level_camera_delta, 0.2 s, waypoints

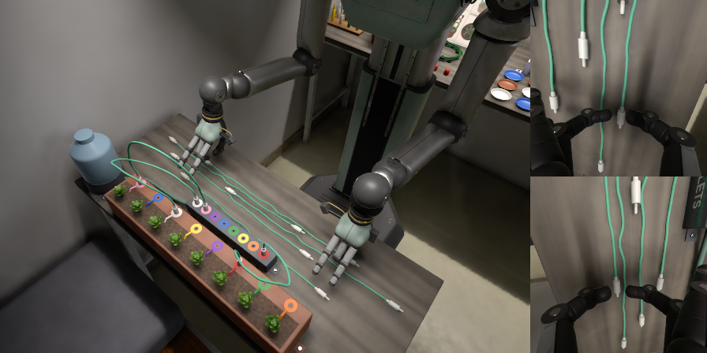R -169 813 763, -13 98 -14, -63 -19 -75, 17, tips 0 -18 129, 23 103 129, 0 16 131, -23 102 129. L 205 827 439, -9 99 -10, 64 14 76, 17, tips 0 18 129, 23 -102 129, 0 -16 130, -23 -99 133. Base. Camera 855, 0 76 64, 100 0 0

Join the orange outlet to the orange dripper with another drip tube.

R496544498504500497501t500500500i500500500m500501500r500500500 L506528498500501500501t500500500i500500499m500499500r500497497 B500500500
